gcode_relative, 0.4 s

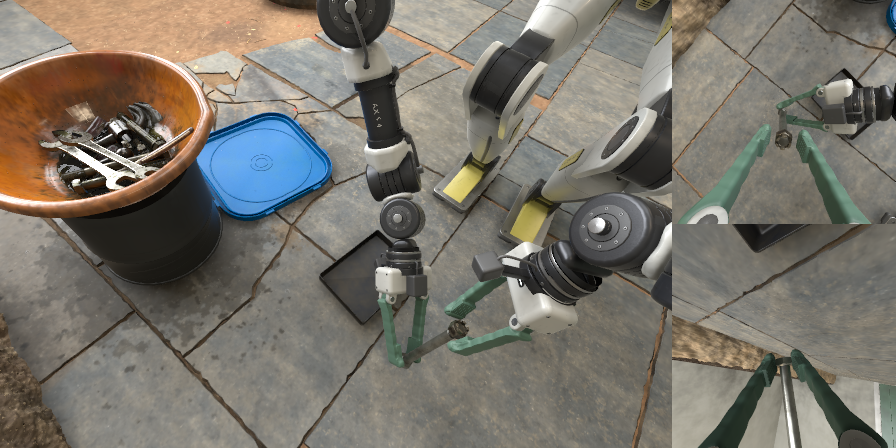R 575 15 114, 62 57 -54, -78 54 -33, 23. L 536 47 258, 26 -19 -95, -85 -51 -14, 41. Camera 792 -37 747, -47 -29 -83, -62 78 8

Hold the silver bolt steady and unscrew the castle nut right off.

T1 G91 G1 X0.0 Y0.0 Z0.0 A0.0 B0.0 C0.0 S0.5
T2 G91 G1 X0.0 Y0.2 Z0.7 A0.0 B0.0 C0.0 S2.0
